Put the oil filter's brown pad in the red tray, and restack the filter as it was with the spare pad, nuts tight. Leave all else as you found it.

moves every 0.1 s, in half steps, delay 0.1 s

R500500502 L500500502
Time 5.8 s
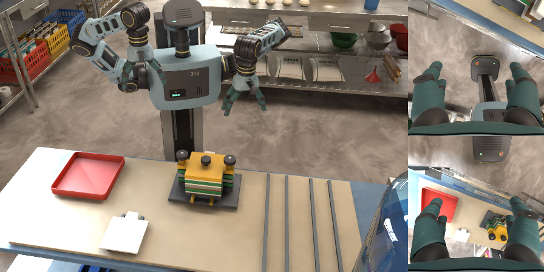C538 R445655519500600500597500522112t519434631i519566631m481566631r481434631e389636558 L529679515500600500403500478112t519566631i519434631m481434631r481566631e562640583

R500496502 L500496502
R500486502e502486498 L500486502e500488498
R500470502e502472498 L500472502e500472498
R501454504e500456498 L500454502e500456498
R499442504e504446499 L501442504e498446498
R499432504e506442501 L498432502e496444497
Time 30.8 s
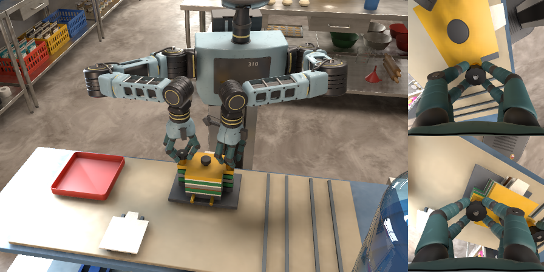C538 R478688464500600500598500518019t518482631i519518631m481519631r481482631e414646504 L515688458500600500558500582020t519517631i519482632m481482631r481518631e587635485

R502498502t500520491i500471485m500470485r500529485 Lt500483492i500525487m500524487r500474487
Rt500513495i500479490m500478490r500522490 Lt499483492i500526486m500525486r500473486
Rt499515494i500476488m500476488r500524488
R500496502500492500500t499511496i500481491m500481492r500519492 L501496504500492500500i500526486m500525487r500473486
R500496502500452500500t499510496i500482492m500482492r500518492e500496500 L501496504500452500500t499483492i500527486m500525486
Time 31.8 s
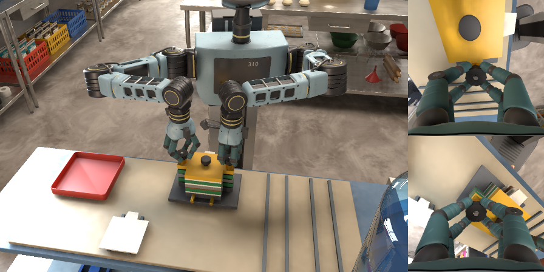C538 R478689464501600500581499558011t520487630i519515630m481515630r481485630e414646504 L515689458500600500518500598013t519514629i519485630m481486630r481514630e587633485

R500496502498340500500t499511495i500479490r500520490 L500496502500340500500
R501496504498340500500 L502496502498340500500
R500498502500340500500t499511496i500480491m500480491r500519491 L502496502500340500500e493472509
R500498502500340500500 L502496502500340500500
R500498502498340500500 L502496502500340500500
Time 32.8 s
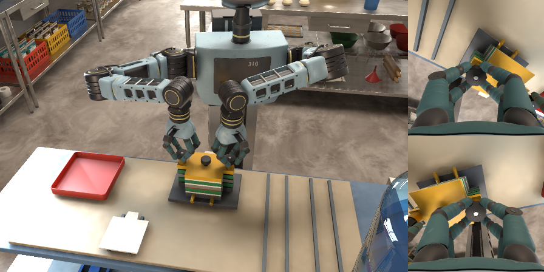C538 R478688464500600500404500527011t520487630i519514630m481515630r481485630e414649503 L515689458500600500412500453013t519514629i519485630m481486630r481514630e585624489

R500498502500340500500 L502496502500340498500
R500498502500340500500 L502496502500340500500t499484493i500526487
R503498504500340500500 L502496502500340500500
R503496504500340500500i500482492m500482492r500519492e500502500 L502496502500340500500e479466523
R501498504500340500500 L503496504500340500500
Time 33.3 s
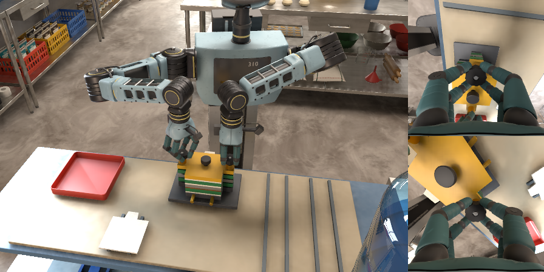C538 R478688464500600500434500425011t520486630i519514630m481514630r481485630e415650503 L515689458500600500504500400013t519514629i519485630m481486630r481514630e582617493

R501496504500340500500 L503496504500340500500
R501498504500340500500 L503496504500340500500
R501498504500348500500r500518492 L503496504500348500500t499488495i500520491m500519491r500480490
R501498504500388500500t499505497i500489495m500489495r500512495 L503496504500388500500t500496499i500507498m500507498r500493498
R501498504500442500500t499495500i500502499m500502499r500498499 L503496504500442500500t500501500i500499500m500499500r500501500
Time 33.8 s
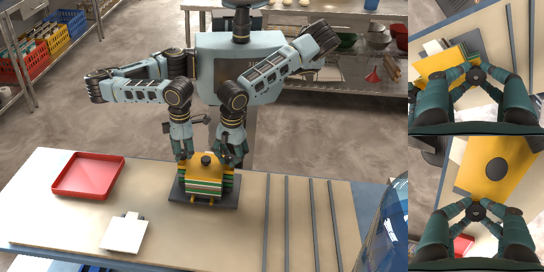C538 R478688464500600500538500407012t520486630i519514630m481514630r481485630e415650503 L515688458500600500592500460013t519514629i519485630m481486630r481514630e577610498

R500498502500522500500t499487501i500511500m500511501r500489501e502492500 L501496504500522500500t500503500i500497500m500497500r500503500
R500498502500588500500t499487502i500512501m500512501r500488501 L501498504500590500500t500505500i500496500m500496500r500505500
R502498502498634500500t499490501i500512501m500512501r500489501 L502498502500634500500t499510500i500490500m500490500r500510500
R502498502500654500500t500497500i500505500m500505500r500495500 L502498502500654500500t499512501m500488500r500510500e523530473
R502498502500658500500i500501500m500501500 L502500500500658500500t499508501i500494500m500492500r500507500
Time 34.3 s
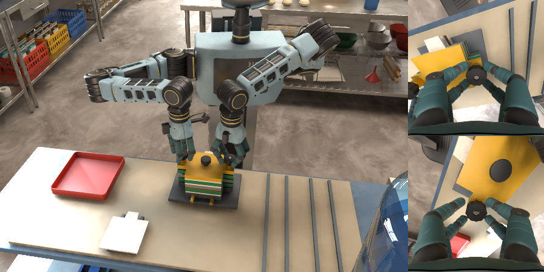C538 R478688464500600500526500403037t519473631i519526631m481526631r481474631e415650503 L515688459500600500586500449026t519521630i519479631m481480631r481521631e578611497

R502498502500660500500 L502500502500660500500t500502500m500497500r500503500
R503498504500660500500 L502500502500660500500t500499500
R503498504500660500500 L503498504500660500500r500499500
R503498504500660500500e502492500 L503500504500658500500
R502498502500660500500 L503500504498658500500
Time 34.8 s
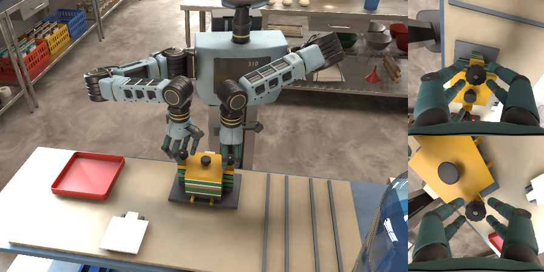C538 R478688464500600500425500434038t519473631i519527631m481527631r481472631e415649503 L515688458500600500491500400038t518527631i519473631m481472631r481528631e582618492

R502498502500660500500r500501500 L502500502498658502500
R502498502500660500500 L502498502500660502500e510528487
R502500502500660502500 L502498502500660500500
R502498502500658502500 L502500502500660500500
R501498504500658502500e502488500 L503500504498660500500
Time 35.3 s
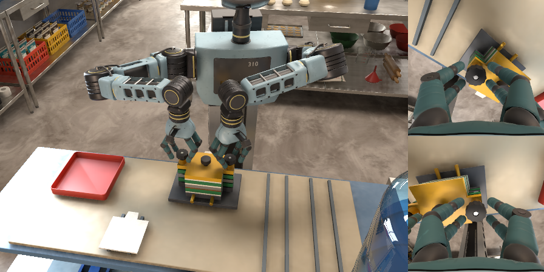C538 R478688464501600500408500540038t519473631i519527631m481527631r481473631e414648503 L515688458500600500407500464038t518527631i519473631m481472631r481527631e585624489

R501498504500660500500 L502500502500660500500
R503498504500660500500 L503498504500660500500
R502498502500660500500 L502498502500658500500
R502500502500660500500 L502500502500658502500e503520492
R502500502500660500500 L502500502500658502500
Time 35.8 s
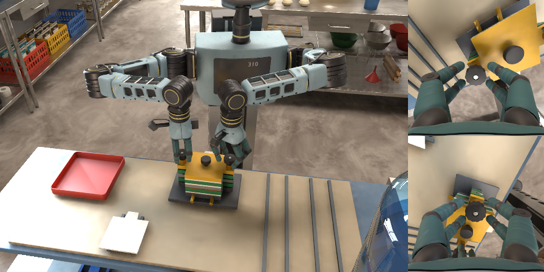C538 R478688464500600500496500600038t519473631i519527631m481527631r481473631e414647504 L515688458500600500427500569038t518527631i519473631m481472631r481527631e586630486

R502498502500660500500 L502500502500660500500
R502498502500660500500t500505500i500494500m500494500r500505500 L503498504500660500500t500495500i500505500m500505500r500495500
R502498502500660500500t500511500i500488500m500488500r500511500e502490500 L503498504500660500500t500489500i500511500m500511500r500489500
R502498502500650500500t500511500i500488500m500489500r500511500 L502498502500652500500t500489500i500511500m500511500r500489500
R502498502500610500500t500503499i500494498m500494498r500506498 L502500502500610500500t500498499i500504499m500504499r500496499
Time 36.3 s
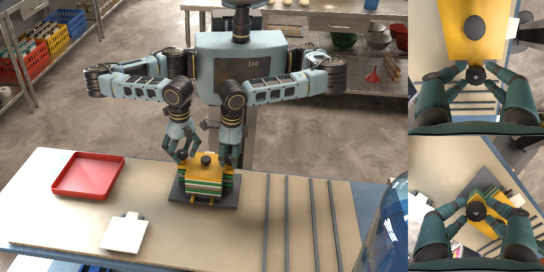C538 R478688464500600500588500547028t519478631i519522631m481522631r481477631e414646504 L515688458500600500530500595029t518522631i519477631m481477631r481523631e587634485

Rt500511495i500481492m500481492r500519492 L502500502500562500500t500489496i500518493m500518493r500482493
Rt500519491i500471484m500470484r500529485 Lt500480491i500531484m500530485r500470485
Rt500524488i500465478m500463477r500535479 Lt500477489i500534480m500532482r500467481
Rt499524487i500464476m500463475r500535477 Lt500484493i500527486m500524488r500474487
Rt499520489i500465477m500465477 Li500526487m500522489r500476488
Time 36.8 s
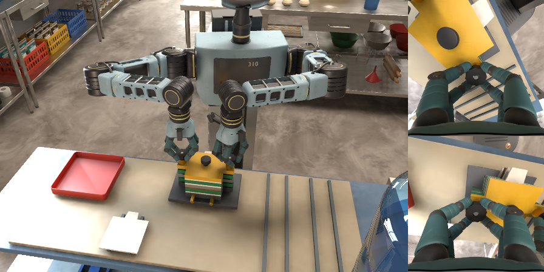C538 R479688464500600500600500501010t520487628i519514629m481514630r481486629e414645504 L515688458500600500571500570013t519514629i519485630m481487629r481514629e587636485

R500496502500474500500t498517491i500468480m500468480r500531481 L501498504500474500500t499487494i500524488m500520490r500478489
R500496502500428500500t498516492i500470481m500470481r500530482 L501498504500428500500
R500496502500384500500t498515493i500471483m500471483r500529483 L501498504500384500500t499488495i500523489m500519491e499480506
R500496502500356502500t498514493i500472483r500528484 L501498504500356500500r500479490
R500496502500344502500m500472483 L502498502498346500500t499486494i500526487m500523489r500476488
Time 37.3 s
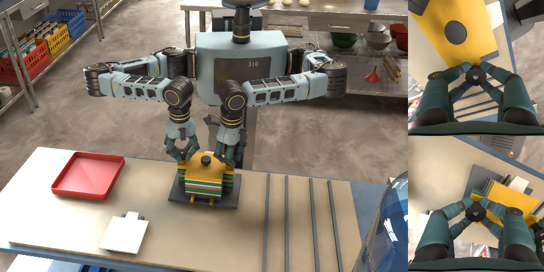C538 R479688464501600500595500530008t520489628i519513629m481514629r481486629e414646504 L515688458500600500547499588013t519514629i519485630m481486629r481514629e587635485

R500496502500340502500i500473484m500472484 L502498502498342500500t499484492i500529484m500526486r500473485
R500496502500340500500r500527485e502502498 L502498502500340500500t499482491i500531482m500528484r500470483
R500496502500340500500 L500498502500340500500
R500496502500340500500 L502498502500340500500
R500496502500340500500t498513494i500473485m500473485 L502498502500340500500
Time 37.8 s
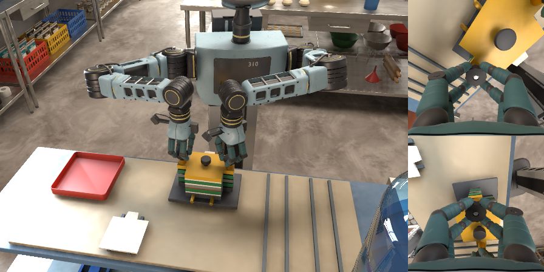C538 R479688464500600500517500599009t520488628i519513629m481514630r481486629e414647503 L515688458500600500443500582012t519513629i519485630m481486629r481514629e586630486

R500496502498340500500r500527485 L502498502500340500500e495472511
R500496502498340500500 L502496502498340500500
R500496502498340500500i500474485 L502498502498340500500
R502496502500340500500e502498498 L502498502500340500500
R502496502500340500500 L502498502500340500500
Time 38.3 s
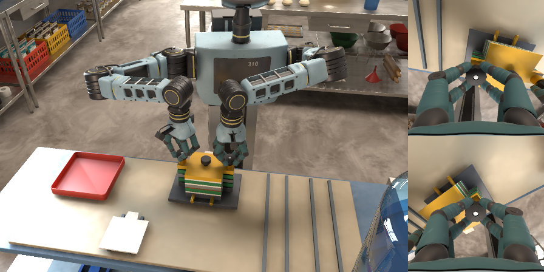C538 R478688464500600500418500558009t520488628i519513629m481514630r481486629e414648503 L515688458500600500401500485012t519514629i519485630m481486629r481514629e585625488

R502496502500340500500 L502496502500340500500
R502496502498340500500 L502496502500340500500e484468518
R502496502498340500500r500526486 L502496502500340500500
R503496504498340500500 L502496502500340500500
R503496504500340500500 L502496502500340500500
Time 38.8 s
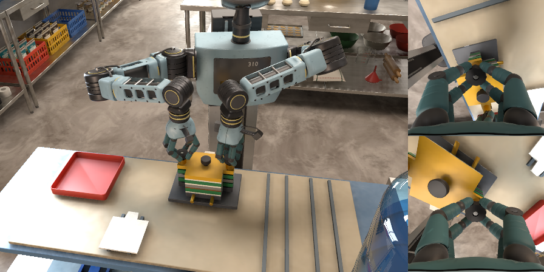C538 R478688464500600500413500452009t520488628i519513629m481514630r481486629e415649503 L515688458500600500471500404012t519513629i519485630m481486629r481514629e583619491

R503496504500340500500e498504500 L503496504500340500500
R501496504500340500500 L503496504500340500500
R501496504500340500500 L503496504500340500500
R501496504500340500500 L503496504500340500500
R501496504500366500500t499511495i500478488m500477488r500523488 L503496504500366500500t499491497i501517493m501515494r501484493
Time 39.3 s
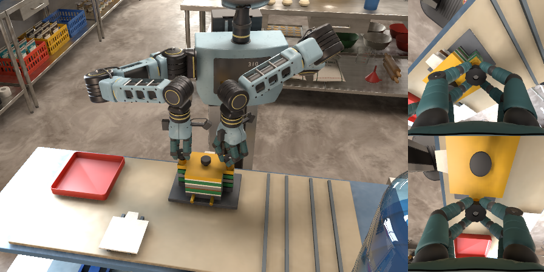C538 R478688464500600500506500400009t520488628i519513629m481514630r481486629e415650503 L515688458500600500574500432012t519513629i519485630m481486629r481514629e579612496

R501496504500412500500t499501499i500491495m500490495r500510495 L503496504500412500500t500501500i500499500m500501500r500499500
R501496504500482500500t499489503i500507501m500507501r500493501e502492500 L503498504500482500500t500502500i500498500m500498500r500502500
R501496504500558500500t499485503i500513502m500512502r500487502 L501498504500558500500t500504500i500496500m500497500r500504500e505512489
R500498502500614500500t499485503i500514502m500513502r500486502 L503498504500616500500t500508500i500492500m500492500r500509500
R502498502500646500500t499492501i500512501m500509501r500490501 L502498502500646500500t499511501i500490500m500489500r500510500
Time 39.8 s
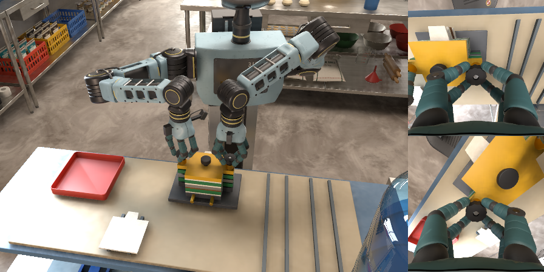C538 R478688464500600500552500414024t520479630i519519630m481520631r481481630e415650503 L515688458500600500597500475019t519517629i519482630m481483630r481517630e577610498

R502500502500656500500t499498500i500504500m500504500r500497500 L502500502500656500500t499509501i500493500m500490500r500510500
R502500502500660500500m500500499 L502500500500658500500t499504502i500497501m500495501r500504501
R502500502500660500500t500501500i500498500 L502500502498660500500t500501501
R503498504500660500500t500501500 L502500502498660500500
R503498504500660500500 L503500504498660500500e514530482
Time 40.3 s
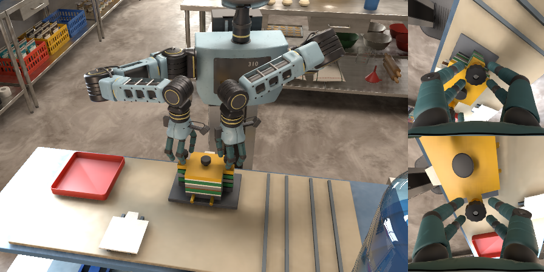C538 R478688464500600500450500413040t519472631i519528631m481527631r481472631e415649503 L515688458500600501525501403038t518527631i519473631m481473631r481528631e581616493

R503498504498660500500 L502500502500660500500
R500498502500660500500e500490502 L502498502500660500500
R500498502500660500500 L502500502500658500500
R502498502500660500500 L503498504498658500500
R502498502500660502500 L503498504498658502500
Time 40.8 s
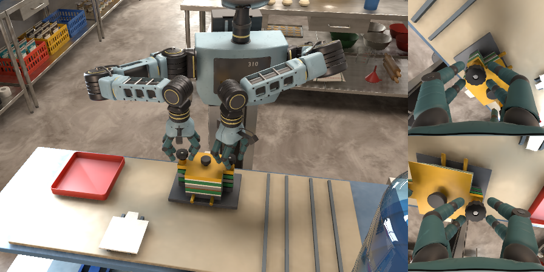C538 R478688464501600500400501507038t519473631i519527631m481527631r481472631e414648503 L515688458500600501423501436038t519527631i519473631m481473631r481527631e584623490

R502498502500658502500 L503498504500660500500
R502498502500658502500e502492500 L502500502500660500500e505524489
R502498502500660500500 L502500502500660500500
R503498504500660500500 L502500502500660500500
R503498504500660500500 L503500504500660500500
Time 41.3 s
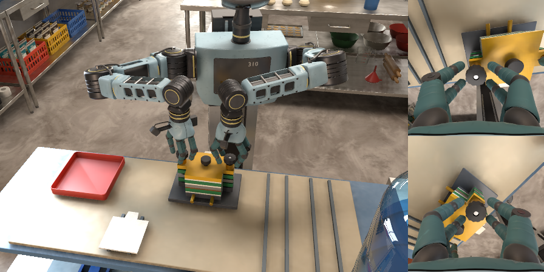C538 R478688464500600500463500593038t519473631i519527631m481527631r481472631e414647503 L515688458500600500409500541038t519527631i519473631m481473631r481527631e586628487

R503500504500660500500 L502498502500660500500
R502500502500660500500e502492500 L502498502500660502500
R502500502500660500500 L502498502500658502500
R502498502500660500500t500512500i500488500m500489500r500512500 L503500504500658500500t500488500i500512500m500512500r500488500e501518496
R502498502500660500500 L501500504500660500500
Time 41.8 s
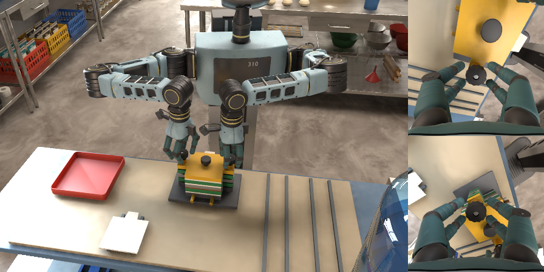C538 R478688464500600500568500574038t519473631i519527631m481527631r481472631e414646504 L515688458500600500497500600038t519527631i519473631m481473631r481527631e587633485

R500498502500634500500t500505500i500495500m500495501r500506500 L501500504500634500500t500497499i500503499m500503499r500497499
R500498502500588500500t500509497i500487495m500487496r500513496 L500498502500590500500t500492497i500514495m500513495r500487495
R502498502500516500500t500516493i500476489m500477490r500523490 L502498502500518500500t500485494i500524489m500523490r500477490
R502498502500442500500t500517492i500474487m500474487r500524488e504494497 L502500502500442500500t500478490i500534481m500533482r500466482
R502496502500384500500t500511495i500481492m500481492r500517493 L502498502500384500500r500468482
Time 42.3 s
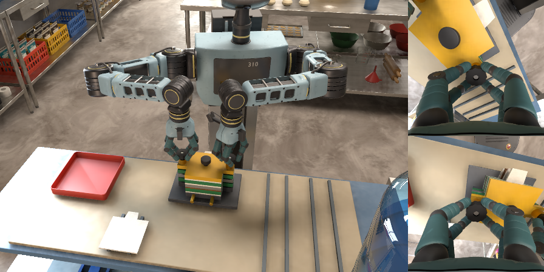C538 R478688464500600500600500503014t519485630i519516630m481516630r481486630e414646504 L515688458500600500570500572014t519515630i519485630m481485629r481516630e587636485

R503496504500354500500t499510496m500483493r500515493 L503498504500354500500i500530482m500528484r500470483
R503496504500344500500t499511496i500479491m500481492r500518492 L503498504500344500500i500531481m500529483r500469482e497478506
R501496504500342500500t499513495i500477489m500478490r500520490 L503498504500340500500i500531482
R501496504500340500500t499515493i500475487m500476488r500523488 L503498504500340500500t499483492i500530483m500528484r500470483
R501496504498340500500i500476488r500522489 L503498504498340500500
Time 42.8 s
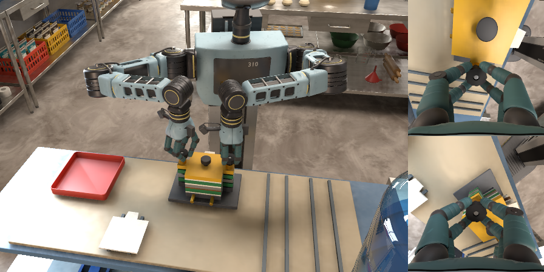C538 R478688464500600500558500582013t520486630i519515630m481515630r481486630e414646504 L515688458500600501485500599011t520513629i519486630m481486629r481515630e587632486

R501496504498340500500t499514494m500478489e502502498 L503498504500340500500t499484492i500529483m500527485r500471484
R501496504498340500500 L503498504500340500500
R500496502500340500500 L503498504500340500500
R500496502500340500500 L503498504500340500500t499484493i500528484e491472511
R500496502498340500500i500477489r500521490 L501498504500340500500
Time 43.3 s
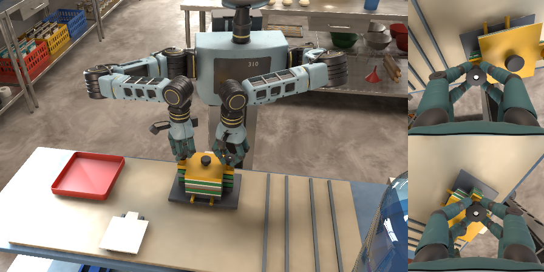C538 R479688464500600500451500587012t520486630i519515630m481515630r481486630e414647503 L515688458500600500404500529011t520513629i519486630m481486629r481515630e586628487

R500496502498340500500 L500498502500340500500
R500496502498340500500e502502498 L500498502500340500500
R500496502500340500500 L500498502500340500500
R500496502500340500500 L500498502500340500500m501526486r501472484
R500496502500340500500 L500498502500340500500t499485493
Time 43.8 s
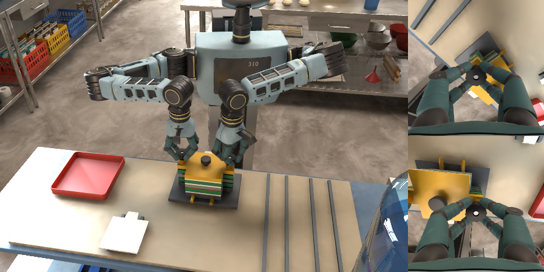C538 R478688464500600500400500494012t520486630i519514630m481515630r481486630e415648503 L515688458500600500432500426011t520513629i519486630m481486629r481515630e584622490

R500496502500340500500 L500498502500340500500m501526486r501472485e481468521
R500496502500340500500e502502498 L502498502500340500500m501526486r501472485
R500496502500340500500t499513495i501478489m501479490r501521490 L502496502500340500500i501528484m501526486
R500494502500340500500 L502494502500340500500
R500492502500340500500 L502492502500340500500
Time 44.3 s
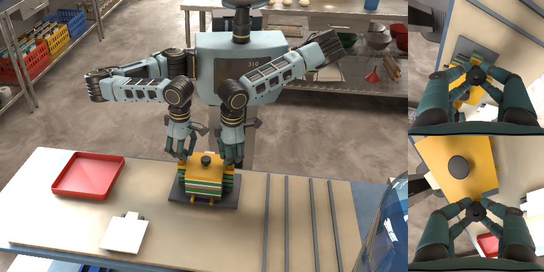C538 R478688464500600500462500408012t520486630i519515630m481515630r481486630e415649503 L515688458500600500537500407011t520513629i519486630m481486629r481515630e581615494

R503490504500340500500e502500498 L502492502500340500500
R503492504500368500500i501478489m501480490r501520490 L502492502500368500500
R502494502500414500500 L502496502500416500500
Rt498512495i501479490m501480491r501520491 L502496502500460500500
hold
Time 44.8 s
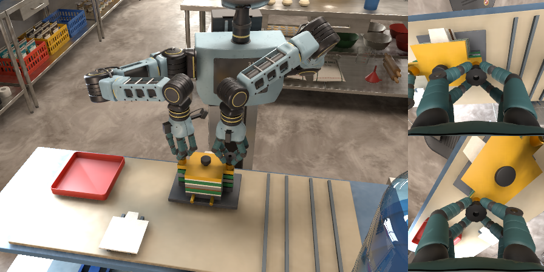C538 R478686464500600500556500417012t520486630i519515630m481515630r481486630e415650502 L515687458500600500598500480011t520513629i519486630m481486629r481515630e577609499

Rt499510496i501482492m501483493r501516493
Rt499508497i501486494m501487494r501513495
Ri501485494m501486494r501513495
R503492504i501485494m501486494r501514494 L503492504t498485493i501528484m501526486r501472484
R501486504t499509497i501484494m501485494r501514494 L503484504
R500474502i501484493m501485494r501514494 L502470502500504500500i501528484m501526486r501472484
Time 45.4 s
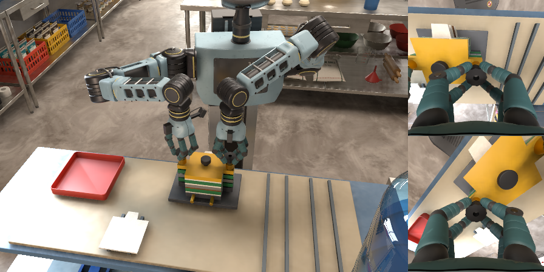C538 R478686464500600500561500421013t519485630i519515630m481515630r481485630e415650502 L515686458500600500599500486011t519513629i519486630m481486629r481515630e576609499

R496466501500502500500 L505460495500512500500t499485493i501528484m501526486r501471484
R481466496500506500500i501484493m501486494r501514494 L513464478500536500500i501528484m501526486r501471484
R467476492500510500500i501485493m501486494r501514494 L525476458500562500500i501528484m501526486r501471484
R448490487500514500500i501485493m501486494r501514494 L536496437500594500500i501528484m501526486r501471484
R435502480500518500500i501485493m501486494r501514494 L544510421500616500500i501528484m501526486r501471484
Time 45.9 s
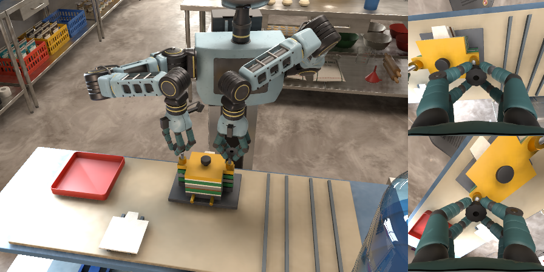C538 R476681463500600500559500419013t519485630i519515630m481515630r481485630e415648503 L516680455500600500595500470011t519513629i519486630m481486629r481515630e578610498

R426516478500522500500i501485494m501486494r501514494 L547522415500630500500i501528484m501526486r501471484
R422528478500524502500i501485494m501486494r501514494 L547528415500636500500i501528484m501526486r501471484
R429544481500524502500i501485494m501486494r501514494 L541544428498638500500i501528484m501526486r501471484e501562466
R439560484500524502500i501485494m501486494r501514494 L533562443498638500500i501528484m501526486r501471484
R454576488498526500500t499511496i501482492m501483493r501516493 L525582460498638500500i501528484m501526486r501471484
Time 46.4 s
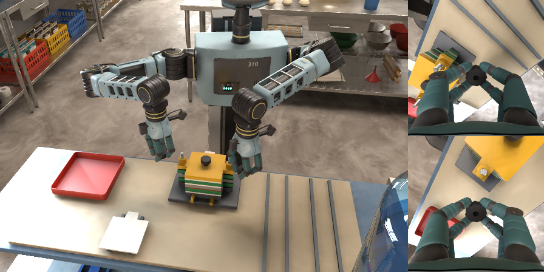C538 R461685459501600501547500412013t519485630i519515630m481515630r481485630e409650511 L525684439500600501538501408011t519513629i519486630m481486629r481515630e581622490

R467592492498526500500t499512495i501480491m501481491r501519491 L518596471498638500500i501528484m501526486r501471484
R475602495498526500500t499514494i501478489m501479490r501521490 L515604478498638500500i501528484m501526486r501471484
R482606498500524502500i501478489m501479490r501520490 L512606482498636500500i501528484m501526486r501471484
R484602498500522502500i501478489m501479490r501520490 L510602485498630500500i501528484m502526486r501471484
R488596500500518500500i501478489m501479489r501521489 L509596489498616500500i502528484m502526486r502471484
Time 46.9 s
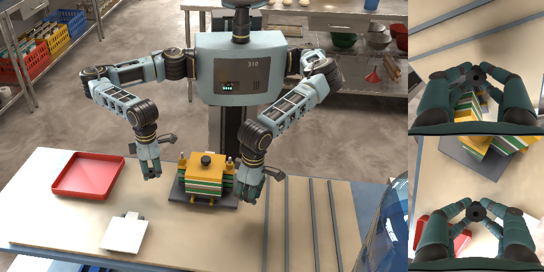C538 R454703456500600500530500405012t519486630i519514630m481515630r481486630e406655516 L528703432500600501446501416011t519513629i519486630m481486629r481515630e582635485

R492578499498512500500i501478489m501478489r501521489 L507582493498586500500i502528484m502526486r502471484
R494562501i501477488m501478489r501521489 L506564497498554500500i502528484m502526486r502471484
R498540502t499514494i501477488m501478489r501521489 L504542499i502528484m502526486r502471484
R501524504t499511496i501482492m501483493r501517493 L502526502t499489495i501522489m501520490r501478489
R502512502t500504499i500494498m500494498r500506498 L502512502498504502500t500496498i500508497m500507497r500492497
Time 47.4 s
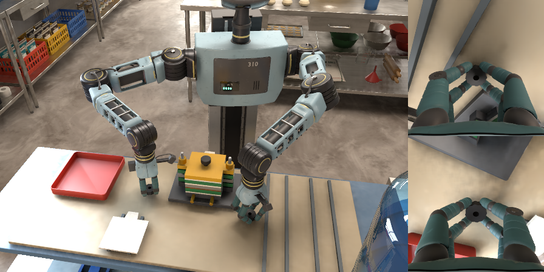C538 R451719456500600500522500402012t519486630i519514630m481515630r481486630e406658517 L529719429501600501409501459011t519513629i519486630m481486629r481515630e581646483

R502504502500502500500t500499500i500501500m500501500r500499500 L502504502498504502500t500501500i500499500m500499500r500501500
R502500502500504500500t500497500i500503500m500503500r500497500 Lt500503500i500497500m500497500r500503500
Rt500495500i500504500m500505500r500496500 L503500504500502500500t500504500i500495500m500496500r500504500
Rt499486500i500513500m500513500r500487500 Lt499513501i500486500m500487501r500512500
Ri500515500m500513500r500486500 Lt499515501i500486500m500485501r500514500
